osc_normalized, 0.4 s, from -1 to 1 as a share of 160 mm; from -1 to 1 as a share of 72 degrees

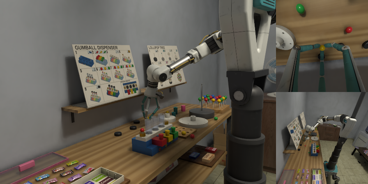R 645 -158 853, 24 0 -97, 48 87 12, 18, tips 0 -14 199, 13 8 199, -14 8 199. Base. Camera -308 808 1235, 72 -68 -16, -69 -72 -4

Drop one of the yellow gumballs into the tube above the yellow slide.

[-0.396, 0.314, 0.224, 0.000, 0.007, -0.001, 0.97, 0.000, 0.000, 0.000, 0.000, 0.000, 0.000, 0.000, 0.000, 0.000, 0.000, 0.000, 0.000]
